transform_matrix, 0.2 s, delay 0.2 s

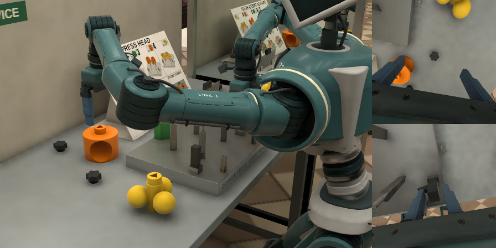R 285 -104 104, 0 0 -100, 0 -100 0, 35. L 481 296 209, 1 0 -100, 0 100 0, 110. Base. Camera -236 1103 644, 47 -79 -40, -86 -52 1
right matrix: 1.000 -0.003 -0.004 0.285 -0.003 -1.000 0.001 -0.104 -0.004 -0.001 -1.000 0.104; gripper: 0.035
left matrix: -1.000 -0.001 0.006 0.481 -0.001 1.000 -0.003 0.296 -0.006 -0.003 -1.000 0.209; gripper: 0.110
base: 0.000 0.000 0.000

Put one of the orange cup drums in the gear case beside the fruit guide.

right matrix: 1.000 -0.003 -0.002 0.285 -0.003 -1.000 0.002 -0.104 -0.002 -0.002 -1.000 0.124
left matrix: -1.000 -0.001 0.007 0.480 -0.001 1.000 -0.003 0.296 -0.007 -0.003 -1.000 0.209
